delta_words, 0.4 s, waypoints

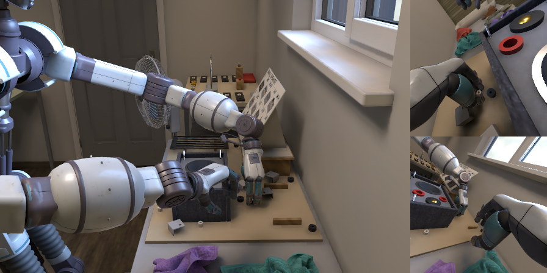R 35 552 924, 32 89 34, 60 -46 65, 40, tips 21 27 153, 33 88 155, 9 88 155. L 143 705 1196, 0 100 1, -14 -1 99, 11, tips 22 -41 153, 34 -73 155, 9 -72 155. Base. Camera 1588, -1 37 93, 100 3 0

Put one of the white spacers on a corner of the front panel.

R right 0 close 1t500499500m500500500 L right 0 tipaway 0 close 11t500494498i499507499m500505498
